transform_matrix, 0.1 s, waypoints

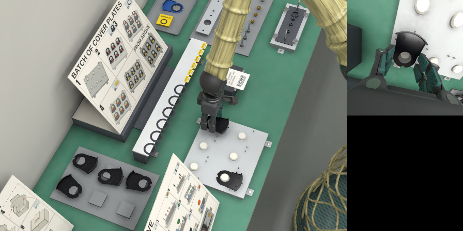R 470 -480 58, 1 1 -100, 83 55 1, 58. Base. Camera 1117 342 1716, -28 -46 -84, -82 57 -4
matrix: -0.552 0.834 0.005 0.470 0.834 0.552 0.006 -0.480 0.002 0.008 -1.000 0.058; gripper: 0.058
base: 0.000 0.000 0.000

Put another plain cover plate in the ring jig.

matrix: -0.552 0.834 0.008 0.470 0.834 0.552 0.005 -0.481 0.000 0.009 -1.000 0.056; gripper: 0.054
